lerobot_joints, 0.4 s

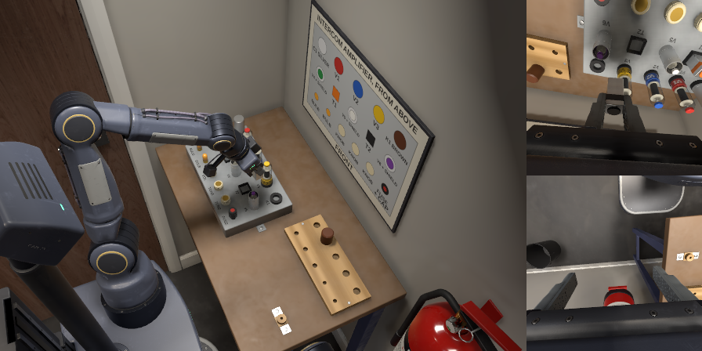R joints -19 -7 -18 107 -22 80 4, 329 -300 222, 0 1 -100, -3 100 0, 110. L joints -13 4 -15 111 -31 41 22, 467 297 177, 44 7 -90, -16 99 0, 23. Torso joints 496. Camera 166 -464 1224, 23 56 -80, 92 -39 0
{"right_j1.pos": -19.4, "right_j2.pos": -7.1, "right_j3.pos": -18.3, "right_j4.pos": 107.4, "right_j5.pos": -22.3, "right_j6.pos": 80.2, "right_j7.pos": 3.6, "right_grip.pos": 100, "left_j1.pos": -12.8, "left_j2.pos": 4.3, "left_j3.pos": -15.3, "left_j4.pos": 110.7, "left_j5.pos": -31.5, "left_j6.pos": 40.6, "left_j7.pos": 22.2, "left_grip.pos": 21, "t1.pos": 495.6}

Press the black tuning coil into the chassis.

{"right_j1.pos": -19.4, "right_j2.pos": -7.1, "right_j3.pos": -18.3, "right_j4.pos": 107.5, "right_j5.pos": -22.4, "right_j6.pos": 80.1, "right_j7.pos": 3.7, "right_grip.pos": 100, "left_j1.pos": -5.2, "left_j2.pos": 3.4, "left_j3.pos": -19.3, "left_j4.pos": 116.8, "left_j5.pos": -22.0, "left_j6.pos": 30.5, "left_j7.pos": 0.1, "left_grip.pos": 0, "t1.pos": 495.6}
